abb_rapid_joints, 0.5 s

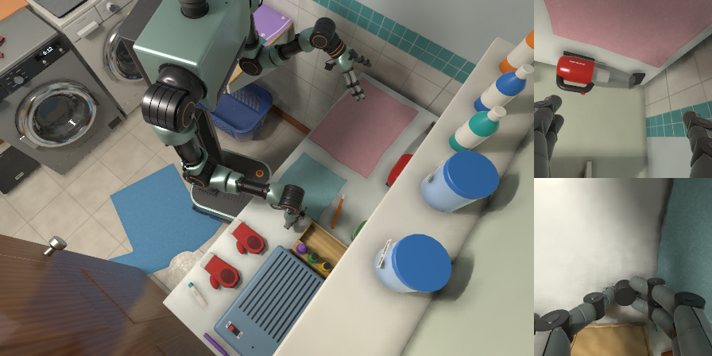R joints -2 3 100 4 -91 -72, 440 -254 878, 13 1 -99, 29 96 4, 14, tips 0 -16 144, 12 15 146, -12 15 146. L joints -1 1 136 0 -85 -89, 520 240 1146, 76 0 -64, -1 100 0, 126, tips 0 75 145, 12 -74 147, -12 -74 147. Torso joints 867. Base. Camera 433 -559 2033, -12 35 -93, 94 33 0
T_ROB_R: MoveAbsJ [-1.5,3.4,99.9,3.7,-90.9,-72.2], vmax, fine, tool0;
T_ROB_R: g_MoveTo 13.7;
T_ROB_R: Set_thumb [0.0,-15.8,144.5];
T_ROB_R: Set_index [11.5,15.0,146.4];
T_ROB_R: Set_middle [-11.5,15.1,145.7];
T_ROB_L: MoveAbsJ [-0.8,1.0,136.0,0.5,-85.2,-89.0], vmax, fine, tool0;
T_ROB_L: g_MoveTo 126.1;
T_ROB_L: Set_thumb [0.0,75.1,145.5];
T_ROB_L: Set_index [11.5,-74.1,146.5];
T_ROB_L: Set_middle [-11.5,-74.1,146.5];
Set_torso [866.6];
Set_base [0.0,0.0,0.0];

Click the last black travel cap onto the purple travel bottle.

T_ROB_R: MoveAbsJ [-1.0,3.7,103.1,4.1,-94.7,-72.4], vmax, fine, tool0;
T_ROB_R: g_MoveTo 0.0;
T_ROB_R: Set_thumb [0.0,1.5,136.7];
T_ROB_R: Set_index [11.5,-1.0,140.4];
T_ROB_R: Set_middle [-11.5,3.2,140.6];
Set_base [0.0,-0.1,0.0];
